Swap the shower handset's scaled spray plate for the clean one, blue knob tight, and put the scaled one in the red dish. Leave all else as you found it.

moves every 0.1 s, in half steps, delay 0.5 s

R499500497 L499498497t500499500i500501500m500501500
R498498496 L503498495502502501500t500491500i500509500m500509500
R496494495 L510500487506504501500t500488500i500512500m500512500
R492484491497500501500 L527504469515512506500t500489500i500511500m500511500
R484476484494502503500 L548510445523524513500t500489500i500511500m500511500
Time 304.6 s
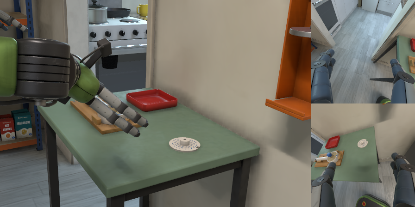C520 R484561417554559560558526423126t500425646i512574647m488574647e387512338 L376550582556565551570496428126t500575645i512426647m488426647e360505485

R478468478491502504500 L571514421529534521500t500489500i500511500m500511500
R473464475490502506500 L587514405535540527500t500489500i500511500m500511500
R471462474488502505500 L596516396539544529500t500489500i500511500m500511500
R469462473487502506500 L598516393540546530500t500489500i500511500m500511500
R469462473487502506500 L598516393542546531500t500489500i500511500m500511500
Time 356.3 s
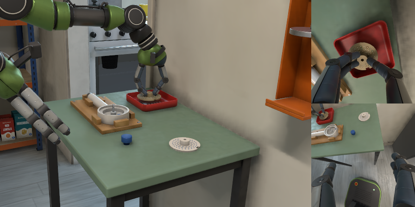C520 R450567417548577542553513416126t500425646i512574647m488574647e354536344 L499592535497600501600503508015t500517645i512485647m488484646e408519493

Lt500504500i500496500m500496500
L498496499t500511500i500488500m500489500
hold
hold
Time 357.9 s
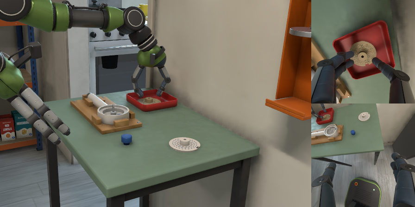C520 R450567417548577542553513416126t500425646i512574647m488574647e354536344 L499591535499600502600501508042t500530645i512471647m488471646e406521492

L534502365521524452500
L534502365520522465500
L537500367517522482500
L540500366513522501500
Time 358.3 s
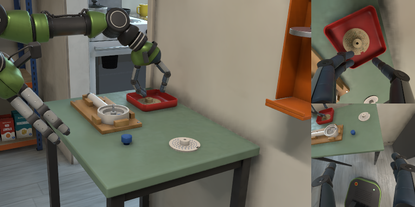C520 R450567417548577542553513416126t500425646i512574647m488574647e354536344 L502587525526596508597474499042t500530645i512471647m488471646e393531482

L544498366508524518500
L546496367502524536500
L545498374498522552500
L542502386495520562500
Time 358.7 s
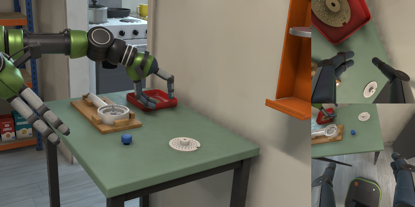C520 R450567417548577542553513416126t500425646i512574647m488574647e354536344 L508587503553584513585450482042t500530645i512471647m488471646e382537472

L537510408491518564500
L529516429489514563500
L519514455489510551500
L509508473491506539500
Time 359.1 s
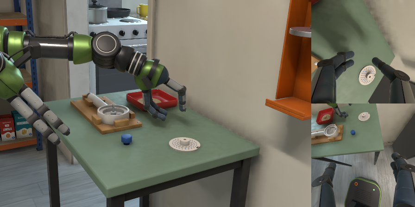C520 R450567417548577542553513416126t500425646i512574647m488574647e354536344 L515587481549586512584456468042t500530645i512471647m488471646e388535468

hold
hold
hold
L497498501
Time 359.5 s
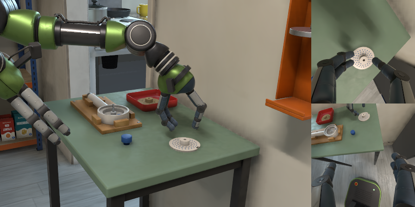C520 R450567417548577542553513416126t500425646i512574647m488574647e354536344 L522590464518598504590486460042t500530645i512471647m488471646e410523465

hold
hold
L500502500
L497508501
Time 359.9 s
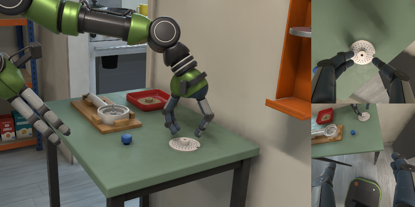C520 R450567417548577542553513416126t500425646i512574647m488574647e354536344 L523591460501600500591500458042t500530645i512471647m488471646e422513465

L497516501
L497524501
L497526501
L495524501t500497500i500504500m500504500
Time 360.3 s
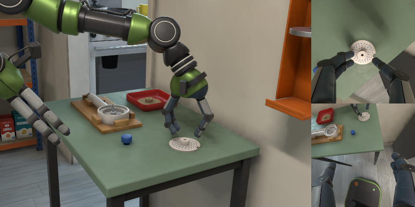C520 R450567417548577542553513416126t500425646i512574647m488574647e354536344 L523591460501600500591500458042t500530645i512471647m488471646e423512465

L496516500t500489500i500512500m500512500
L497508501500500500500i500512500
Lt500489500i500512500m500511500
Lt500498499i500503499m500502499
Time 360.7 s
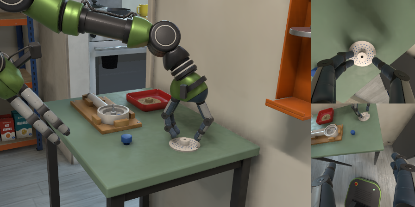C520 R450567417548577542553513416126t500425646i512574647m488574647e354536344 L523594461501600500591500458042t500530645i512471647m488471646e424511465

Lt500493498i500506498m500506498
Lt500487495i500510496m500510496
Lt500484494i500512496m500512496
Lt500486494
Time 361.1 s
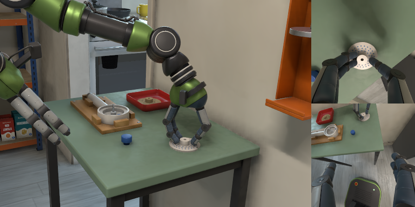C520 R450567417548577542553513416126t500425646i512574647m488574647e354536344 L523597461501600500591500458023t500521645i512481647m488481647e426509465

Lt500486494i500513495m500511496
hold
L495498501t500487495
hold
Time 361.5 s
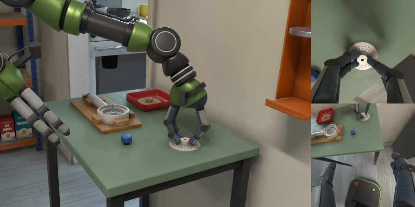C520 R450567417548577542553513416126t500425646i512574647m488574647e354536344 L523597461500600500591500458015t500517644i512484646m488485646e426509465

hold
hold
hold
R497492501e502492501 L497490501e504484500
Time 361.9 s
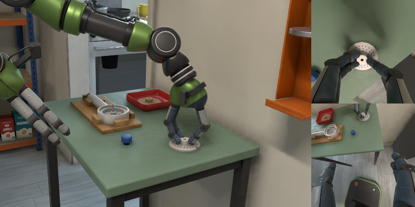C520 R450567417548577542553513416126t500425646i512574647m488574647e354536344 L523597461500600500591500458014t500516644i512484646m488485645e426509465

R497476501e502478501 L497474501e504470500
R497458501e502460501 L498454499e504456500
R498440499e503450502 L497438498e498452499
R498432499e503446502 L496430500e494450499
R498434499e503446502 L496434500e497446501
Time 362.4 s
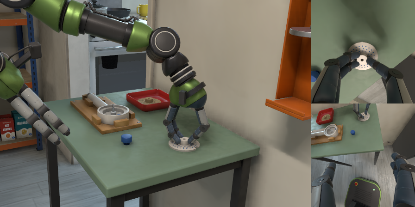C520 R450567417548577542553513416126t500425646i512574647m488574647e354536344 L522597461500600500591500458014t500516644i512484646m488485645e426509466

R497440501e503446502 L497438501e502442501
R497444501e503446502 L497442501e504440500
R497444501e502446501 L497442501e504440500
R497444501e502446501 L497442501e504440500
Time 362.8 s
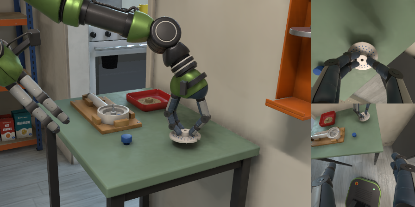C520 R450560417548577542553513416126t500425646i512574647m488574647e354531344 L522590461500600500591500458014t500516644i512484646m488485645e425504466

R497450501e502446501 L496448500e507436500
R497464501e502450501 L496460500e513436501
R498480499 Le513454501
hold
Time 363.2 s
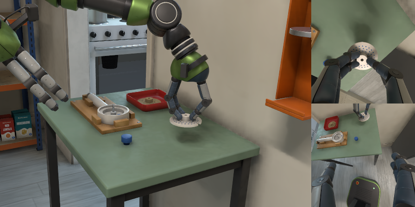C520 R450550417548577542553513416126t500425646i512574647m488574647e354522344 L522580461500600500591500458014t500516644i512484646m488485645e425496465

hold
hold
L491500504501500487500
L479502509503504471500
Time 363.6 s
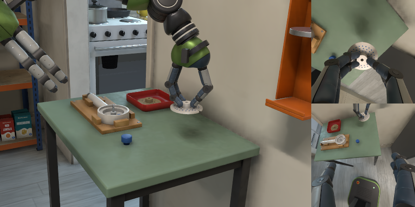C520 R450542417548577542553513416126t500425646i512574647m488574647e354513344 L522572461500600500591500458014t500516644i512484646m488485645e425486466

L449510524507510456500
L424510540509516445500
L399514555511520444500
L386516566513522445500
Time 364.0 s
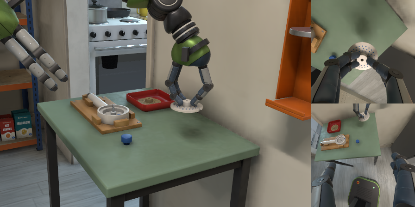C520 R450542417548577542553513416126t500425646i512574647m488574647e354511344 L522572461501600500591500458014t500516644i512484646m488485645e426483466

L382518573516524456500
L383518576515524470500
L385518575515524490500
L390518571512524511500
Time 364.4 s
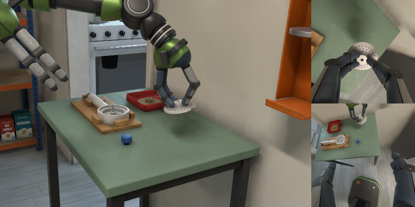C520 R450542416548577542553513416126t500425646i512574647m488574647e354511344 L515574465524597503585480452014t500516644i512484646m488485645e406500466

L399516567509524533500
L411516562504522549500
L428514553501518558500
L446512543498512564500
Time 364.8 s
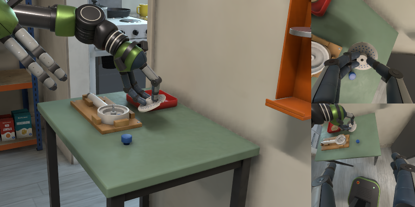C520 R450542417548577542553513416126t500425646i512574647m488574647e354511344 L497576477547588506572466439014t500516644i512484646m488485645e378513468

L465506528498508556500
L481500517497504545500
L492500507498502527500t500488496m500512496
hold
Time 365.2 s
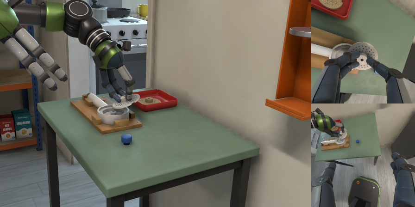C520 R450542417548577542553513416126t500425646i512574647m488574647e354511344 L480580487532595504567480428014t500516644i512484646m488485645e370514469

L498502499501500505500
hold
hold
hold
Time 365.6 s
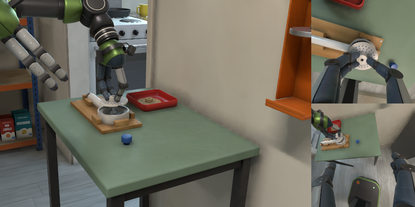C520 R450542417548577542553513416126t500425646i512574647m488574647e354511344 L474581492503600502566499425014t500516644i512484646m488485645e380512473

hold
hold
L498500499
hold
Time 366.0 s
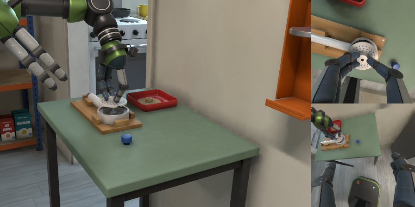C520 R450542417548577542553513416126t500425646i512574647m488574647e354511344 L474582492499600502566502425014t500517644i512485646m488486645e383511474

L498500499
hold
L500498500
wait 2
L498500499498500499500
L498504499497500498500
L497508501i500511496
L499508502
L500508500
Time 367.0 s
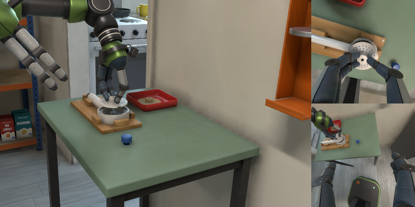C520 R450542417548577542553513416126t500425646i512574647m488574647e354511344 L474582492499600502566502425014t500517644i512485646m488486645e383511474

hold
L498502499
hold
hold
L497502498
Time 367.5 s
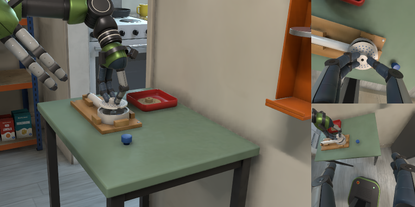C520 R450542417548577542553513416126t500425646i512574647m488574647e354511344 L474583492500600501566501425014t500517644i512485646m488486645e383511475

L497506498
L497512498
L497518501
L497520501
L497520501t500490496i500508497m500508496
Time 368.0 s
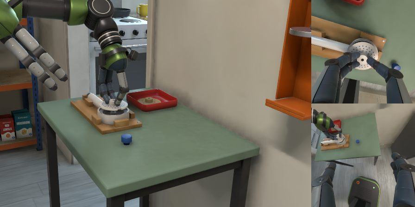C520 R450542417548577542553513416126t500425646i512574647m488574647e354511344 L474584493500600501566500425014t500517644i512485646m488486645e384510475

L498514499t500497499i500503499m500503499
Lt500501500i500499500m500499500
Lt500502500i500498500m500498500
Lt500503500i500497500m500497500
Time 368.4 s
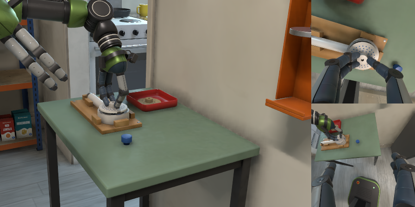C520 R450542417548577542553513416126t500425646i512574647m488574647e354511344 L474586492500600501566501425014t500517644i512485646m488486645e384510475

Lt500504500i500496500m500496500
Lt500512500i500488500m500487500
Lt500514501i500487501m500488501
L498500499t500514501i500487501m500491501
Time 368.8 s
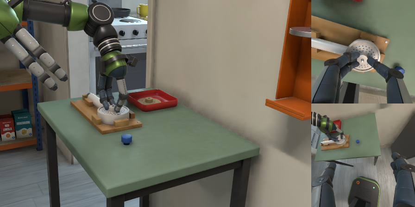C520 R450542417548577542553513416126t500425646i512574647m488574647e354511344 L474589493500600501566500425017t500518645i512484646m488485646e385510475

Lt500511501i500491501
L498496499i500493500
L499486497m500498500
L500470496i500499500
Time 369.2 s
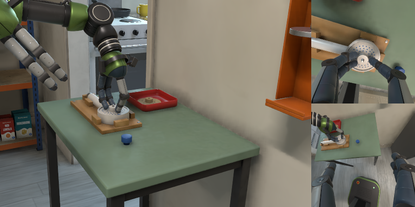C520 R450542417548577542553513416126t500425646i512574647m488574647e354511344 L474589493500600501566500425030t500524644i512477646m488477646e385510475

L501454494i500504500
L503452483500502500500t500496500i500505500
L510464462500504500500t500493500
L523480432500508500500
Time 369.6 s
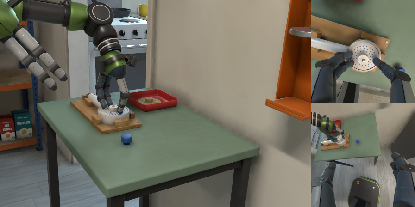C520 R450542417548577542553513416126t500425646i512574647m488574647e354511344 L474588493500600501566501425045t500532645i512467647m488472647e385510475

L533492402500510500500
L543504384500512500500i500501500
L543522377498512499500
L539536388498512499500
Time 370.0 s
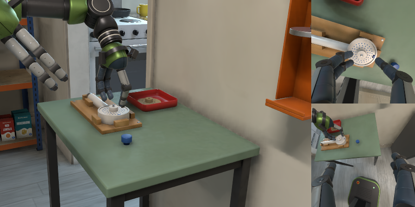C520 R450542417548577542553513416126t500425646i512574647m488574647e354511344 L475582491500600501566500425049t500536646i512469647m488471646e383511474

L529548409498510499500
L521544436
L511532460
L505518482
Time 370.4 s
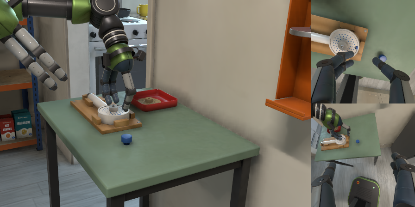C520 R450542417548577542553512416126t500425646i512574647m488574647e354511344 L480581476500600501562501421043t500531646i512470647m488471646e386510471

hold
L498502499
L498500499500502500500
hold
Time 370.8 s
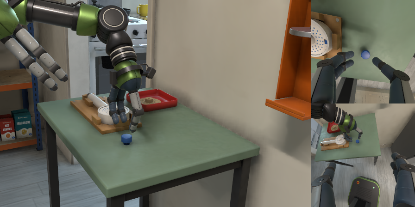C520 R450542417548577542553513416126t500425646i512574647m488574647e354511344 L486589461500600500557500418043t500531646i512471647m488471646e393508467

hold
L498502499
L497508501
L497518501
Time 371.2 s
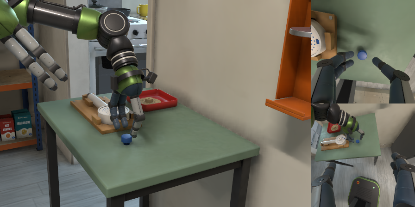C520 R450542417548577542553513416126t500425646i512574647m488574647e354511344 L486590460500600500557500418043t500531646i512471647m488471646e394507467

L497526501
L497530501
L497526501t500496500i500504500m500504500
L498518499t500488500i500512500m500512500
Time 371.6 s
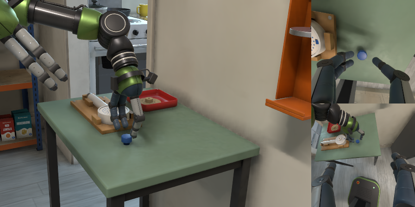C520 R450542417548577542553513416126t500425646i512574647m488574647e354511344 L486591460500600500557500418043t500531646i512471647m488471646e395507467

L498510499t500488500i500512500
Lt500488500i500512500m500512500
Lt500497499i500502499m500502499
Lt500494498i500504499m500504499
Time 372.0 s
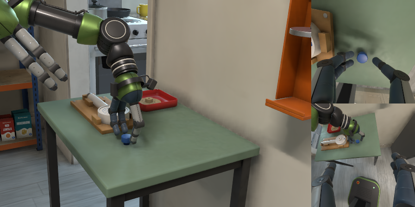C520 R450542417548577542553513416126t500425646i512574647m488574647e354511344 L486595460500600500557500418043t500531646i512471647m488471646e396506467

Lt500490496i500507497m500506498
Lt500490496i500508497m500507498
Lt500490496i500509497m500508497
L497494501
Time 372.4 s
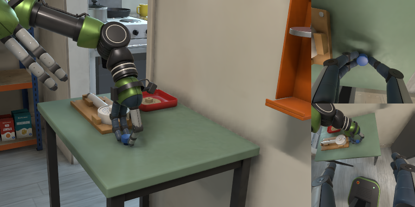C520 R450542417548577542553513416126t500425646i512574647m488574647e354511344 L486597460500600500557500418020t500519646i512482647m488482647e398505467

L497486501t500491497m500509497
L496466502500498500500
L496440507501496498500
L491424525500490500500
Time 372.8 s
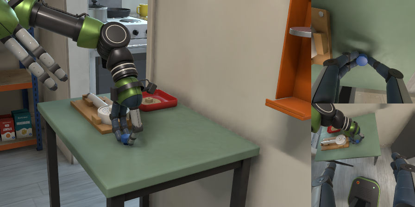C520 R450542417548577542553513416126t500425646i512574647m488574647e354511344 L486597460500600500557500418019t500518645i512482646m488482646e398505467

L481422549500480500500
L470438580500468500500
L461460604500458500500
L457480616500454500500
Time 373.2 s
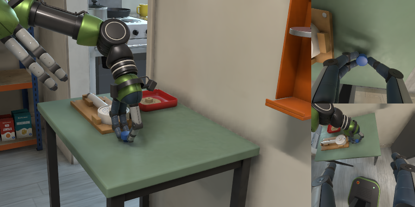C520 R450542417548577542553513416126t500425646i512574647m488574647e354511344 L486594460500600500557500418018t500517645i512482646m488482646e397506467

L458492614500454500500
L464498599500460500500
L470498580502468501500
L480498555502478501500
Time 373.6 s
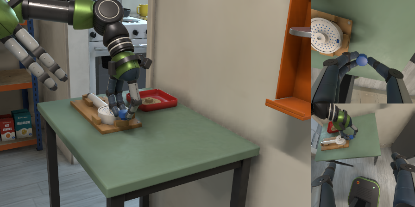C520 R450542417548577542553513416126t500425646i512574647m488574647e354511344 L483582469500600500567500425018t500518645i512482646m488482646e389509468

L486500533502486501500
L493500517
L496502507
hold
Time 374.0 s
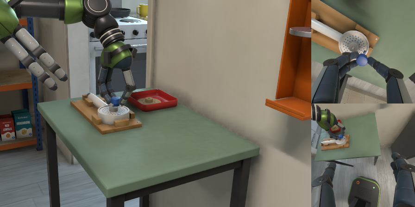C520 R450542417548577542553513416126t500425646i512574647m488574647e354511344 L477581487500600500583499444018t500518645i512482646m488482646e381512471

L498502499
hold
hold
L498500499
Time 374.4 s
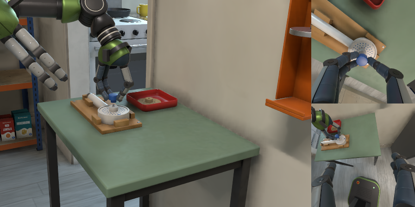C520 R450542417548577542553513416126t500425646i512574647m488574647e354511344 L475581493500600500587500451018t500518645i512482646m488482646e379512472

hold
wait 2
L498500499
L497504498
L497508498
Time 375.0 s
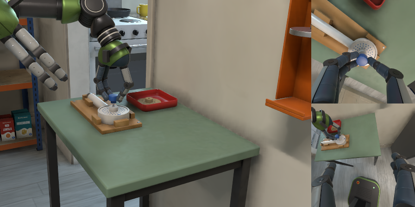C520 R450542417548577542553513416126t500425646i512574647m488574647e354511344 L475582493500600500587500451018t500518645i512482646m488482646e379512472

L497510498
L498508499
hold
L500502500
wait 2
